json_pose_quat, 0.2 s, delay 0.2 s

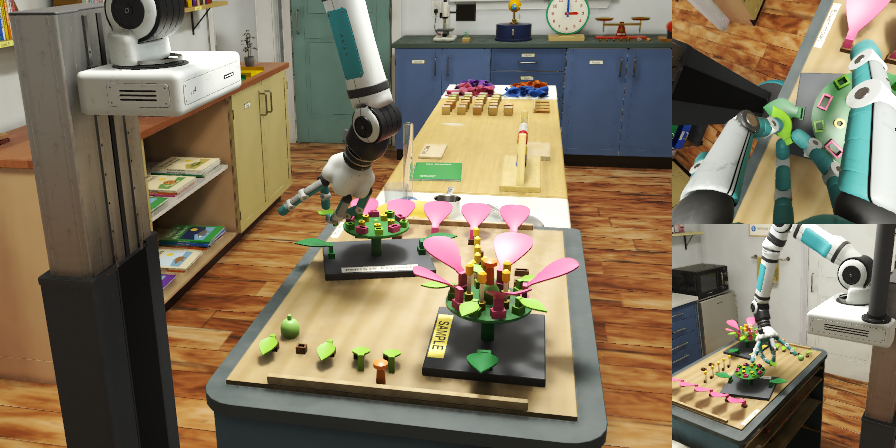R 396 59 140, -45 37 -81, 69 -44 -58, 17, tips 0 -15 145, 102 -33 138, 12 13 146, -11 13 146, -102 -33 138. Base. Camera 770 -1396 634, -23 92 -33, 97 23 -3
{"arm": {"position": [0.396, 0.059, 0.140], "rotation": [0.283, -0.839, -0.450, 0.119], "gripper": 0.017, "thumb": [0.000, -0.015, 0.145], "index": [0.102, -0.033, 0.138], "middle": [0.012, 0.013, 0.146], "ring": [-0.011, 0.013, 0.146], "little": [-0.102, -0.033, 0.138]}, "base": [0.000, 0.000, 0.000]}

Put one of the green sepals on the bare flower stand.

{"arm": {"position": [0.405, 0.071, 0.149], "rotation": [0.237, -0.673, -0.667, 0.213], "gripper": 0.014, "middle": [0.009, 0.012, 0.145], "ring": [-0.009, 0.012, 0.145], "little": [-0.102, -0.034, 0.137]}}
